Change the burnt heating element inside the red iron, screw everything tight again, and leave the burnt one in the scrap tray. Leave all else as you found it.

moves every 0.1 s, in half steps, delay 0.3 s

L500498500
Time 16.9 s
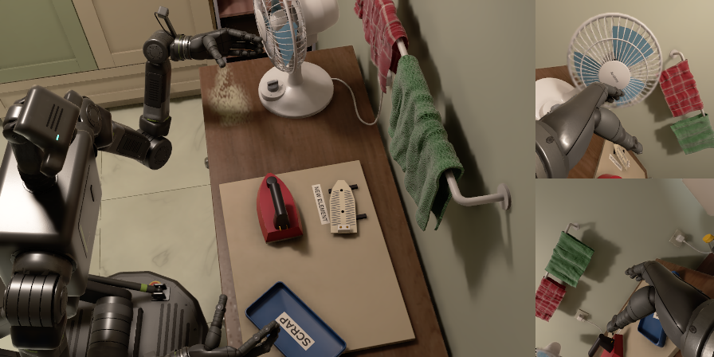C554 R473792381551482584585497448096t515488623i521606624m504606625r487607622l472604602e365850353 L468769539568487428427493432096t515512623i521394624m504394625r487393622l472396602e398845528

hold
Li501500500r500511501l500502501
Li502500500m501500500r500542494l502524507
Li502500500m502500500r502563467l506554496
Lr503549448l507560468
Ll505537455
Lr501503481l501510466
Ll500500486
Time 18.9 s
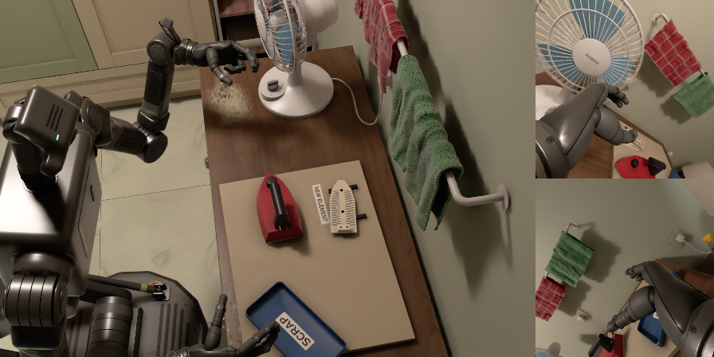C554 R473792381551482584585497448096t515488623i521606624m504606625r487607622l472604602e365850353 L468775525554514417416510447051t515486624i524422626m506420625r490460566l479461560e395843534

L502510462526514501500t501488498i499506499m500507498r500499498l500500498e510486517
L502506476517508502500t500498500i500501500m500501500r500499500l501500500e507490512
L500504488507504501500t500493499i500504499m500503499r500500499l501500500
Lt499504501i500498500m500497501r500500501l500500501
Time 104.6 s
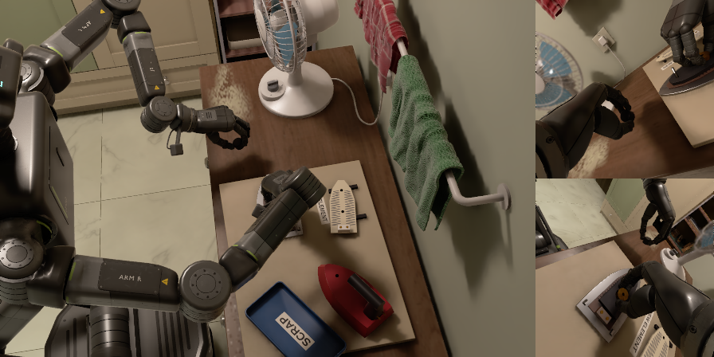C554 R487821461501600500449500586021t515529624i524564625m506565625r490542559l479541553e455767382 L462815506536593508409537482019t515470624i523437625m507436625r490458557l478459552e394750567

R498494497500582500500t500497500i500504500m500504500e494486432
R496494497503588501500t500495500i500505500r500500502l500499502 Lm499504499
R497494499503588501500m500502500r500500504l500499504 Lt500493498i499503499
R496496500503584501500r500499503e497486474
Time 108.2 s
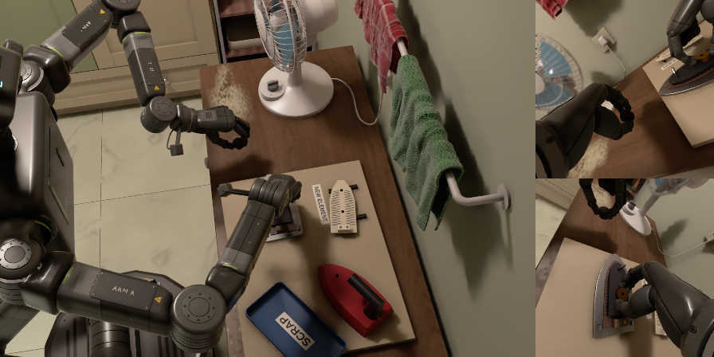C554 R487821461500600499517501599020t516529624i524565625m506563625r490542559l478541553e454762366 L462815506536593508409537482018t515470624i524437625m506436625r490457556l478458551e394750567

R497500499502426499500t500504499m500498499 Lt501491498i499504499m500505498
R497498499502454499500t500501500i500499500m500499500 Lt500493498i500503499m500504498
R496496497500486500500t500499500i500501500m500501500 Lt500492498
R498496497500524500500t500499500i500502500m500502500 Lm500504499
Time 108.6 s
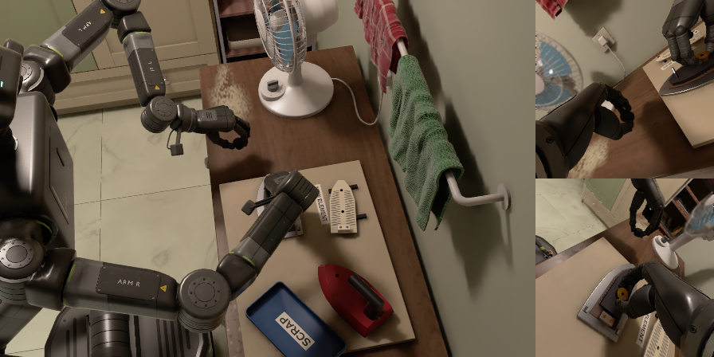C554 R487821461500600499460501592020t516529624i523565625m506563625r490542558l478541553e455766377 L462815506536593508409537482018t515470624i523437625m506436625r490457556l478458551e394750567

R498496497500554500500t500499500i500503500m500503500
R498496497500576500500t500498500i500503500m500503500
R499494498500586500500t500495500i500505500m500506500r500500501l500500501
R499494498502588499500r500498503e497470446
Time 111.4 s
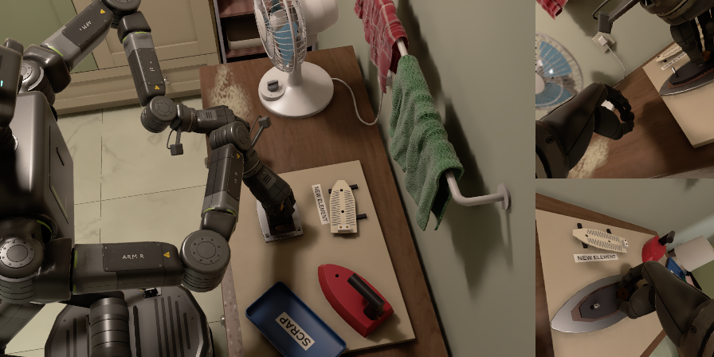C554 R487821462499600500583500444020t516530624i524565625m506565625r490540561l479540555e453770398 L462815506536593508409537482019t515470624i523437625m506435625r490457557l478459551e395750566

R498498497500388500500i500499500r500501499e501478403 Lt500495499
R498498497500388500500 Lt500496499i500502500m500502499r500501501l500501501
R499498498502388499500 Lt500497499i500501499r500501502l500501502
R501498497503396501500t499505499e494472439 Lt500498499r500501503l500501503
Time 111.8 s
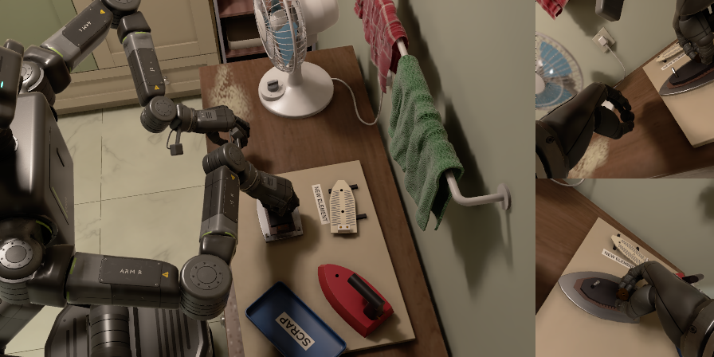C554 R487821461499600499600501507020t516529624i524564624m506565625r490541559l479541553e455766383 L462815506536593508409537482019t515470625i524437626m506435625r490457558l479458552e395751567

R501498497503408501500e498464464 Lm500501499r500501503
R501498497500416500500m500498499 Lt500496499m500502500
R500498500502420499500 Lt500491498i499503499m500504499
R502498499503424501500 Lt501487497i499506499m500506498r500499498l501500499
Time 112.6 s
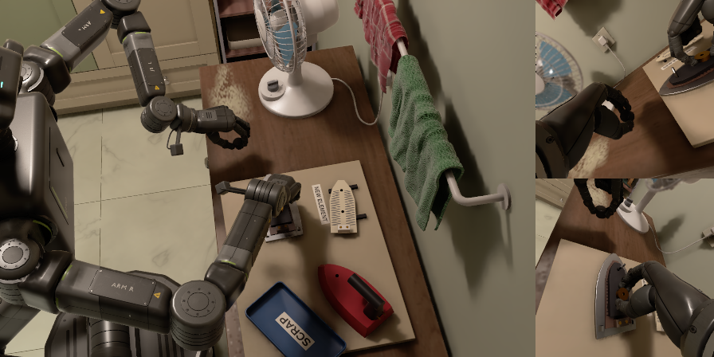C554 R487821461500600499522501597020t516530624i524564625m506565625r490542558l479541553e455758366 L462815506536593508409537482018t515469624i524437625m506435625r490459560l479460555e395751567

R498498501501420502500 Lt500493498l500500498
R498498501500440500500t499502500i500499500m500499500 Lt500494499i499503499m500504499l500500499
R497496499500468500500t500499500i500499500m500499500 Lt500496499i500502499m500503499l500500501
R497494499500504500500i500501500m500501500 Lt500497499r500501502
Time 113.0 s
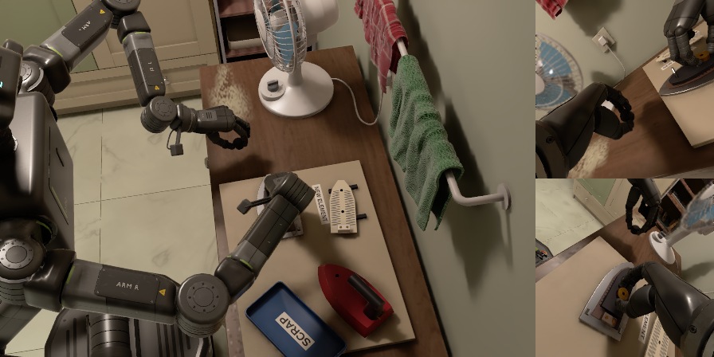C554 R487821461501600500467501594020t516530624i524565625m506565625r490542558l479541553e454767374 L462815506536593508409537482018t515470624i524437626m506435625r490458557l479459552e395750567

R497494499500540500500t500499500i500502500m500502500 Lt500497499m500502499l501501502
R498494497500566500500t500498500i500503500m500503500e495494438 Li500501500r500501503l501501503
R498494497501582502500t500498500i500504500m500504500 Lt501495499
R499494498503588501500t499495500i500504500m500504500r500500502l500499502 Lt501492498i499503499m500504499r499500500l500500501
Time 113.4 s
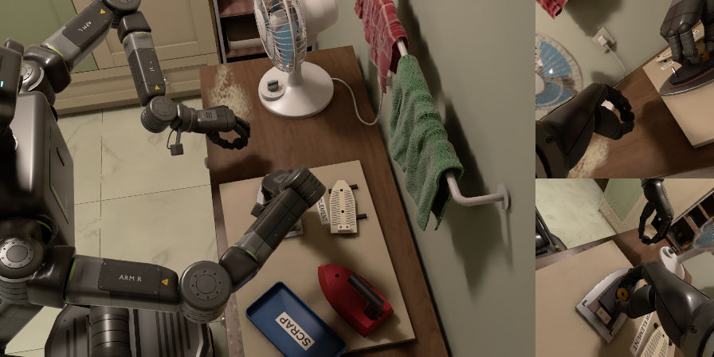C554 R487821461501600500454501589022t517528624i524565625m506565625r490542558l479541553e455767381 L462815506536593508409537482019t515471624i524437625m506435625r490458558l478459553e395750567

R497496499502588499500i500503500r500499504l500500503 Lr499499498l500499498
R496496500502586499500t499497500i500502500m500502500r500499504l500499503
R496496500501582502500r500499505l500500503 Lr500499498l500499498
R500498500501582502500r500499503
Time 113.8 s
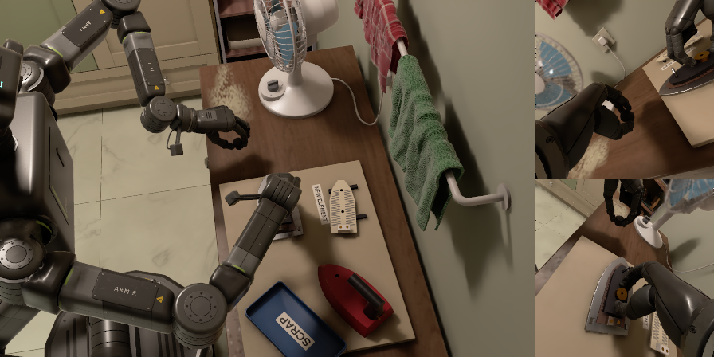C554 R487820461500600499508501600030t516524624i524570625m506570625r490541560l479540554e454765369 L462815506536593508409537482019t515470624i524437625m506435625r490459560l479460555e394750567

R500498500500586500500l500500502
R498498501500594500500r500500501
R499498498502604499500l501499502
R500498500502610499500
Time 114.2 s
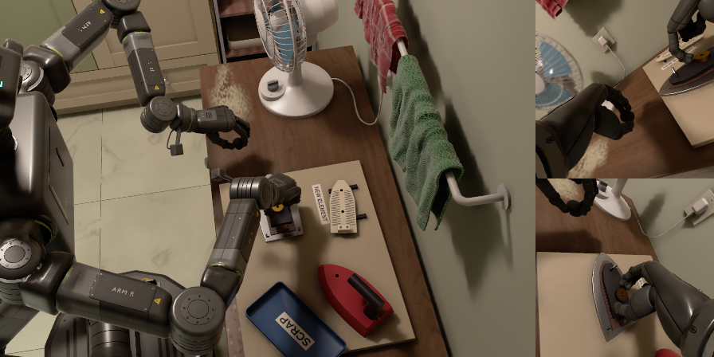C554 R487820461500600499561501580034t516523624i524571625m506571625r491540565l478540557e454762365 L462815506536593508409537482019t515470624i524437625m506435625r490458558l478459552e394750567

R500498500500612500500
R499498498498612501500e501518600
R499500498498610501500t499502500m500499500
R498502497498600501500t499505500i500496501m500496501
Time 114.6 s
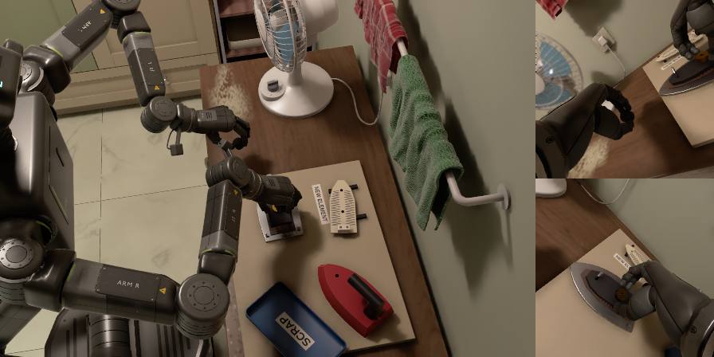C554 R487820461500600501598500521034t516522624i524571625m506571625r491540566l479539560e454767374 L462815506536593508409537482019t515470624i524437625m506435625r490458558l478459552e394750567

R496504497498584501500t500505500e492500580
R495502496498552501500t500505500i500495500m500495500
R498496497499524498500t500502499i500498499m500498499
R498498497t500506499i499496499m500496499r499501498l500500498
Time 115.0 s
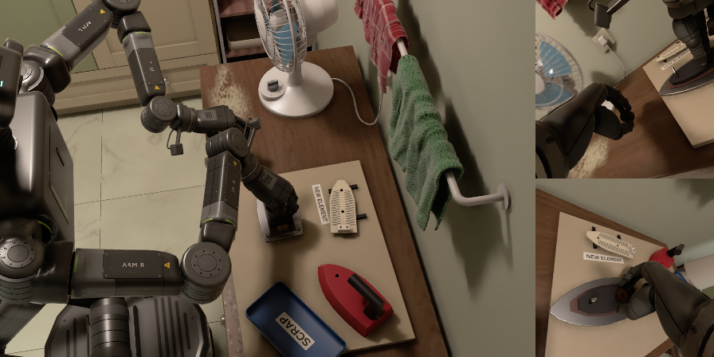C554 R487820461499600501587501451029t515526624i524569626m506569626r491540566l479539560e454771393 L462815506536593508409537481019t515470624i524437625m506435625r490458558l478459552e395750566

R499498498500498500500t500506498m500497499r500500497e502492503
R499498498498478501500r500500497l500500497e506488483
R499498498500450500500t501505499i500497500r500500497
R501498497500420500500i500497499r500500497l500500498
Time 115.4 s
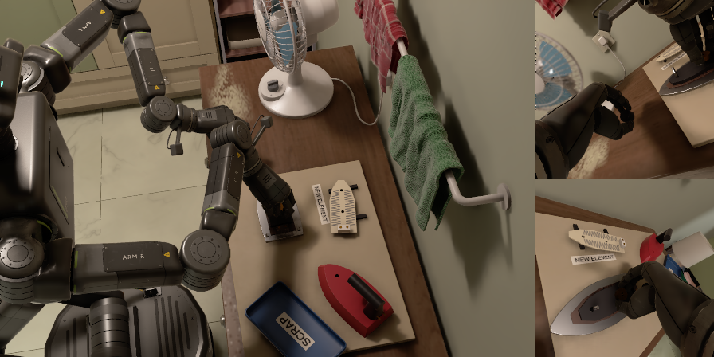C554 R487820461500600500578500437021t515529624i524565625m506565625r490540565l479539559e453770399 L462815506536593508409537482019t515470624i524437625m506435625r490458558l478459552e395751566

R498498497501402502500r500500497l500501498
R498498497500392500500t501506499r500501498l500501498
R499498498500390500500
R499498498500388500500t500505499i499497500r499501499l500501498
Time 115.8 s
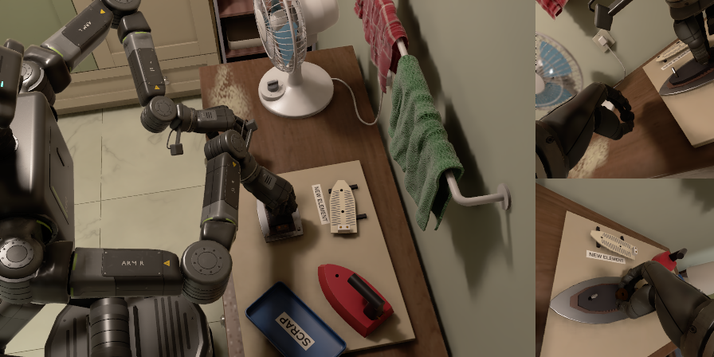C554 R487820461500600499596500472020t515529624i524565625m506564625r490540561l479539556e455768391 L462815506536593508409537482019t515470624i524437625m506435625r490458558l478459552e395751567

R499498498501390502500e493478426
R499498498503396501500
R499500498503406501500 Lm500505498r500500499l500500499
R499500498502414499500
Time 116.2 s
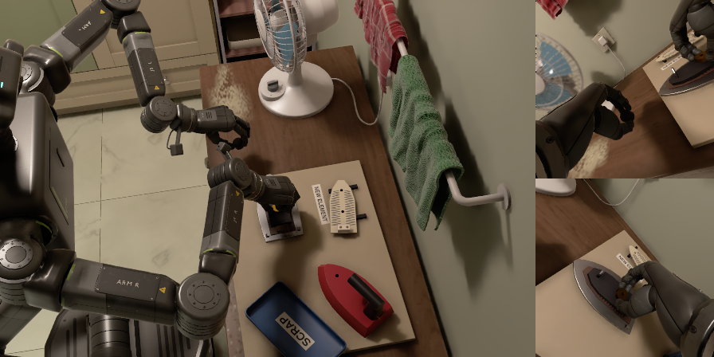C554 R487821461500600498589501546020t516530624i524565625m506564625r490541559l478541553e455765373 L462815506536593508409537482019t515470624i524437625m506435625r490458558l478459552e394751567

R499498498502418499500
R499498498502422499500 Lt500492498
R499500498500420500500 Lr500499499
R500498500500416500500e501536543
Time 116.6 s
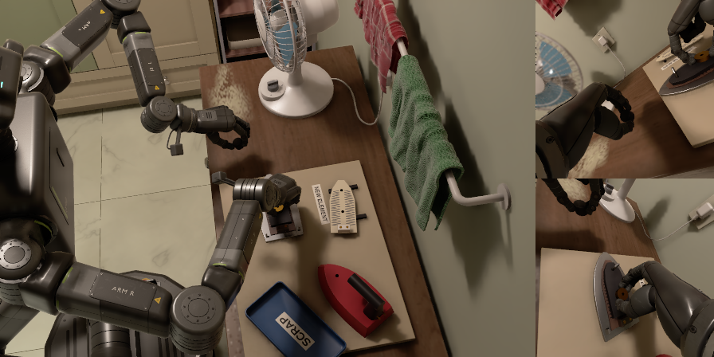C554 R487821461500600499544501590020t515530624i523565626m506565625r490541559l478541553e454761365 L462815506536593508409537482019t515470624i524437625m507436625r490458557l478459552e394751567

R498500501500412500500e499548560
R497500499500416500500
R497500499500424500500t498505499i500496499r500501499
R497498499500450500500
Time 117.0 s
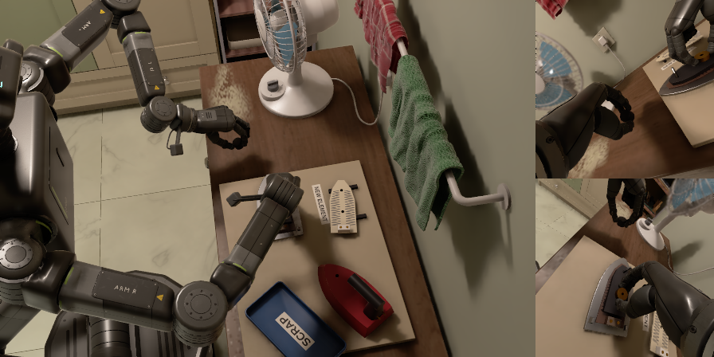C554 R487820461500600499489501599020t516530624i523565626m506564625r490541559l478541553e454765370 L462815506536593508409537482019t515470624i524437625m507436625r490457556l478459551e394751567

hold
hold
hold
Rt501503499i500499499m500499500
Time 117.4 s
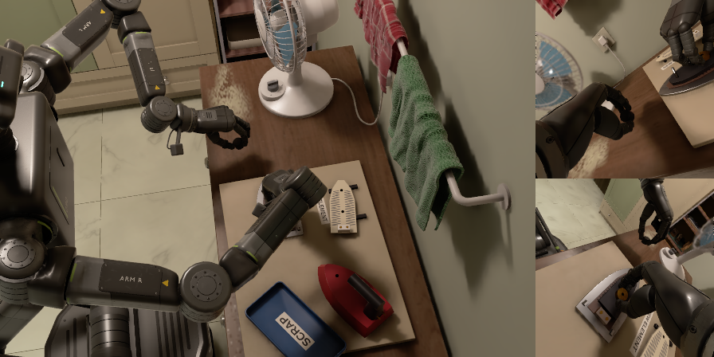C554 R487820461500600500449500586020t514529624i524564625m506564625r490542558l478541553e455769382 L462815506536593508409537482019t515470624i524437625m507436625r490457556l478459551e395751567

Rt501500500i500499500m500499500
Rt500499500i500501500m500501500
Rt500498500i500502500m500502500
R498498497t500498500i500503500m500503500
Rt500497500i500503500m500503500
R498498497t500495500i500505500m500505500r500500502l500500502
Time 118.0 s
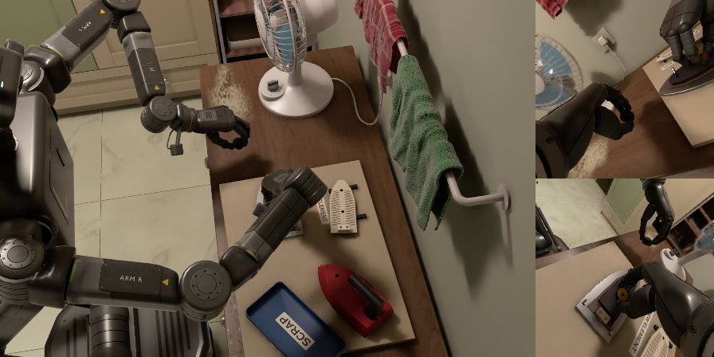C554 R487820461500600500448500586021t514528624i524565625m506564625r490542558l478541553e455769382 L462815506536593508409537482019t515470624i524437625m507436625r490457556l478459551e394751567

Rr500498503
Rt501497500r501497504l501498503
Rt501499500r500498504l501498503
R499498498500512500500r500500502l500500503
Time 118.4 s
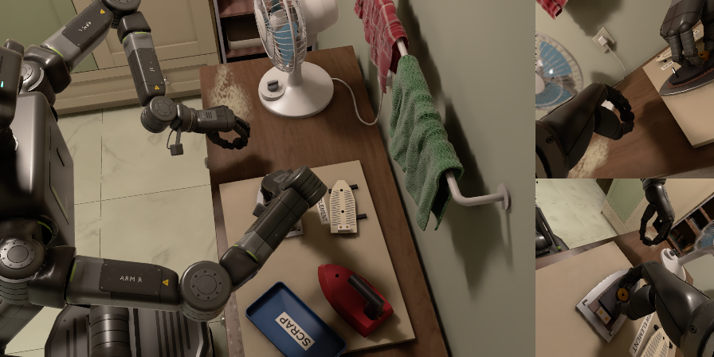C554 R487820461500600500448500586029t514525624i524569625m506569625r490542558l478541553e455769382 L462815506536593508409537482019t515470624i524437625m507436625r490457556l478459551e394751567

R499496498500538500500r500500502l500500503
R498496497500564500500r500500502e494496437
R498496497502582499500r500500502
R498494497502588499500l500500501
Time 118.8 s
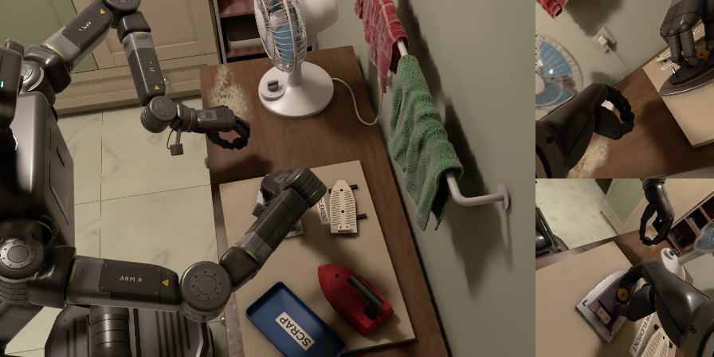C554 R487821461500600500450500587034t515522624i524571625m506571625r490539563l479539557e455769382 L462815506536593508409537482019t515470624i524437625m507436625r490457556l478459551e394751567

R497494499502588499500r500501501
R497496499500586500500e495492471
R497498502501586502500
R498498501503588501500
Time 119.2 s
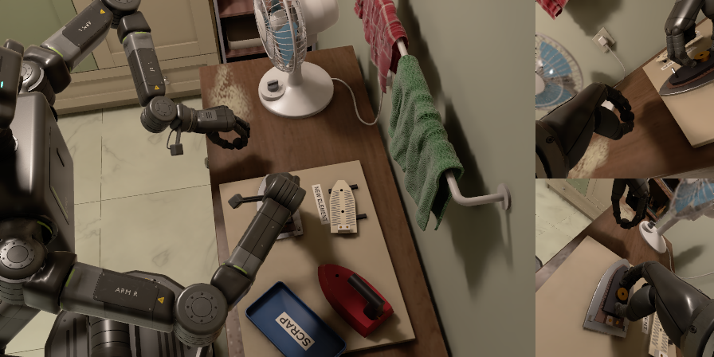C554 R487820461500600499499501600034t515522624i524571625m506571625r490539565l478539559e453767369 L462815506536593508409537482019t515470624i524437625m507436625r490457556l478459551e394751567

R499498498502590499500
R499498498500596500500
R500496500500604500500
R500498500500610500500e506520577
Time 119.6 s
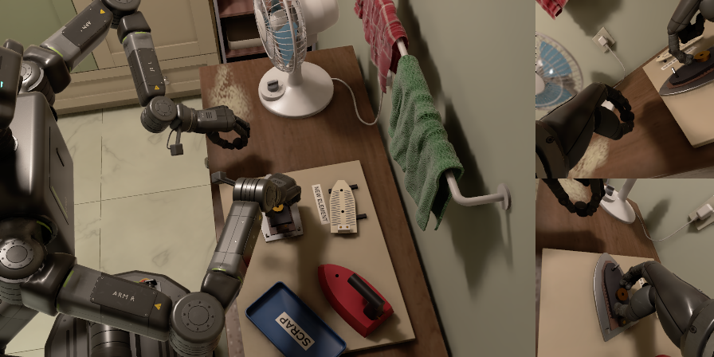C554 R487820461500600499556501583034t515522624i524571625m506571625r490540566l478539560e453767365 L462815506536593508409537482019t515470624i524437625m507436625r490457556l478459551e394750567

R500498500500612500500
R500498500499612498500
R499500498498610501500t500502500i500498500m500499500e494518604
R498502497498598501500t500505500i500495500m500496500e495504592
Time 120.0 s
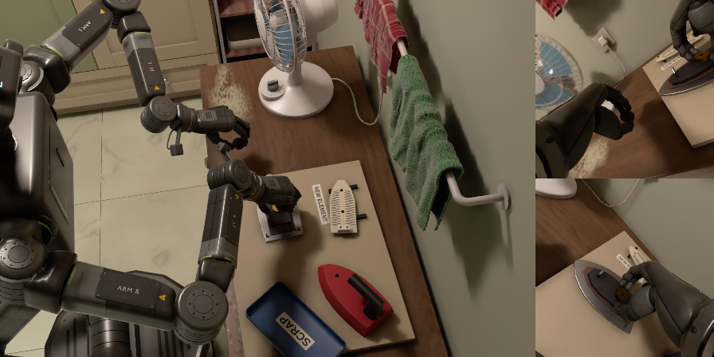C554 R487820461499600500596501528034t515522624i524571625m506571625r490540566l478539560e453771375 L462815506536593508409537482019t515470624i524437625m507436625r490457556l478459551e394750567

R498502497498580501500e498482574
R496500497498550501500t500504500i500495500m500496500
R498496497498522501500t500504500m500496500
Rm500499500
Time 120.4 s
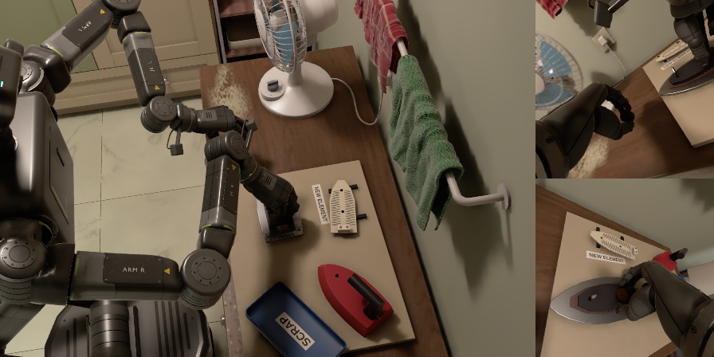C554 R487820461499600501590501457031t515524624i524569625m506570625r490540566l478539560e453774393 L462815506536593508409537482019t515470624i524437625m507436625r490457556l478459551e395751567

R498498497500498500500t500506498i499497499m500498499r500500497l501500498e502492499
R499498498500474500500t500504499i499498499m500499500e509480479
R499498498500446500500i499497499r500500497l501500497
R500498496500420500500r500500497e514478428
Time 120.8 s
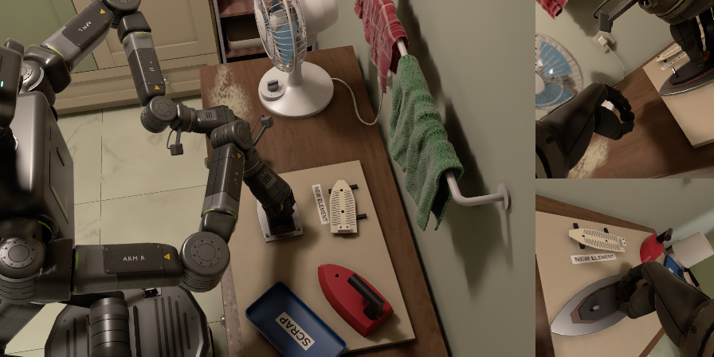C554 R487821461499600500578501437022t515528624i524565625m506565625r490540566l478539560e452772399 L462815506536593508409537482019t515470624i524437625m507436625r490457556l478459551e395751567

R498498497500402500500i500498500r500501498l500500498
R498498497500392500500t500505499i500498500m500499500r500501498l500501498
R498498497500388500500
R499498498503388501500t500506499i500496499m500498499r500501498l500501498
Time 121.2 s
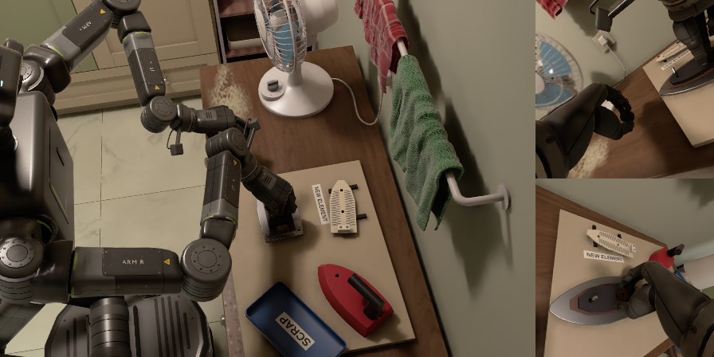C554 R487821461499600499594500465021t515528624i523564625m506565625r490540562l479540556e455768391 L462815506536593508409537482019t515470624i524437625m507436625r490457556l478459551e395751566

R499498498503390501500m500497499
R499498498502398499500
R499498498502408499500r499500499
R499498498500414500500
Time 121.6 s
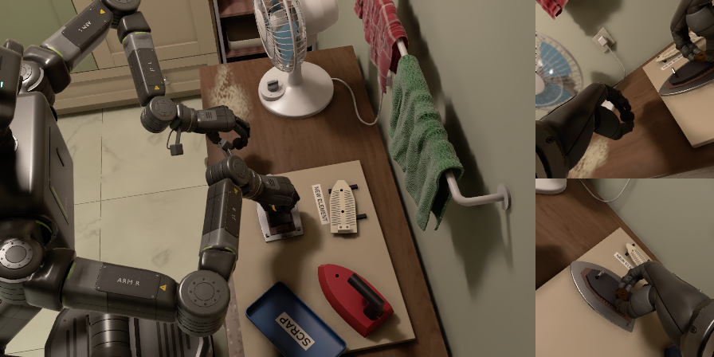C554 R487821461499600499592501539020t516529624i524564625m506565625r490541560l479541554e455765373 L462815506536593508409537482019t515470624i524437625m507436625r490457556l478459551e395751567

R499498498501418502500
R499498498503420501500
R499498498502420499500
R499498498502416499500
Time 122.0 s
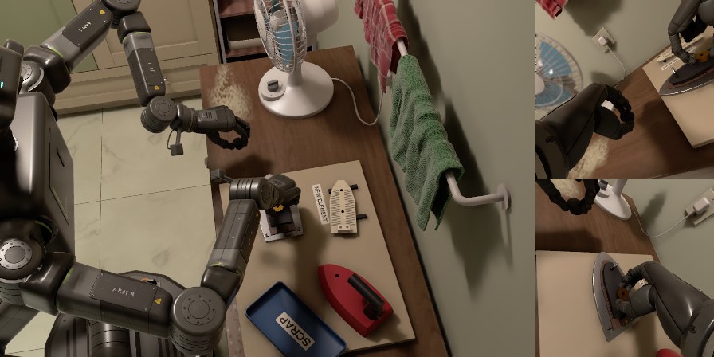C554 R487821461500600498549501587020t515529624i524564625m506565625r490542559l478541553e454762365 L462815506536593508409537482019t515470624i524437625m507436625r490457556l478459551e394751567

R497500499500414500500e504532560 Lm499506497
R497500499500416500500
R497500499500426500500t500504499i499497499m500498499
R497498499500454500500t500501500i500499500m500499500 Lt500490497
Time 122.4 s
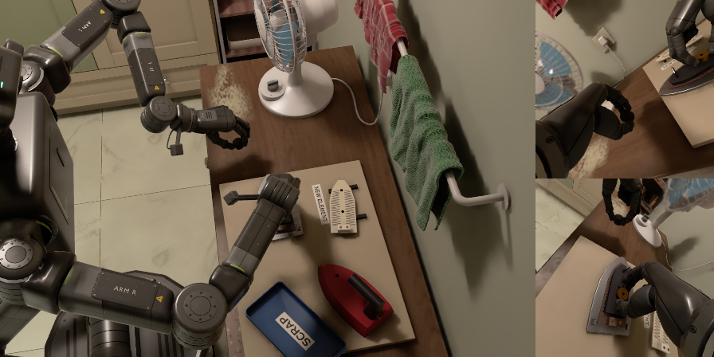C554 R487821461500600499495501600020t515529624i524564625m506565625r490541559l478541553e454765369 L462815506536593508409537482019t515470624i524437625m507436625r490457556l478459551e394751567

R497496499500486500500t500499500i500501500m500501500 Lt500488497i500504499m500506498
R499496498499524498500i500502500m500502500 Lm500507498
R498496497501554497500t500499500i500503500m500503500 Lt500488497
R498496497502576499500t500498500i500504500m500503500 Lt500489497
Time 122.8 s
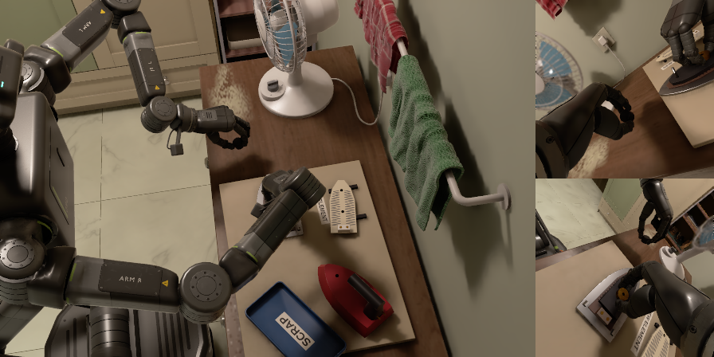C554 R487821461500600500449500586021t515528624i524564625m506564625r490541559l478541553e455768382 L462815506536593508409537482018t515470624i524437625m506436624r490457556l478459551e394751567

R498494497502586499500t500495500i500506500m500505500r500500501l500500501e495482434 Lt500491497m500506497
R499494498502588499500r500500503l501498503 Lt500492498i499503499
R497494499503586501500r500500504l500499504e495484462 Lt500493499i499502500m500505498
R497496499501584502500l501499504 Lt500491498
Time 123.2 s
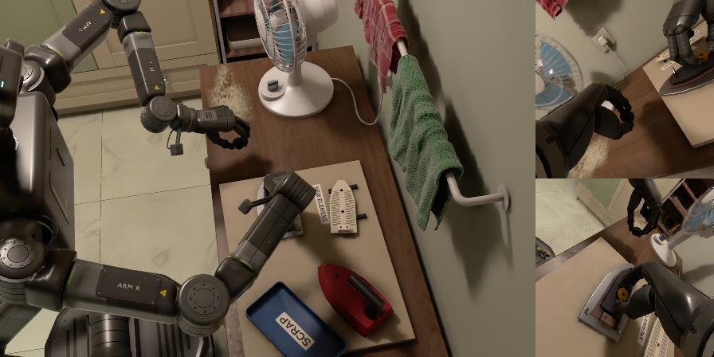C554 R487820461501600499477501597025t515527625i524567625m506567625r490541559l478541553e454768373 L462815506536593508409537482018t515470624i524437625m506436625r490457556l478459551e394751567

R497498499501586502500r500500502 Lt500490497i500503499m500506498
R500498500500588500500m500501500r500500502 Lt500492498i500503499m500505498
R498498501502592499500r500500502l500500501 Lt500495499i500502500m500504499
R500498500502600499500l500500501 Lr500501501
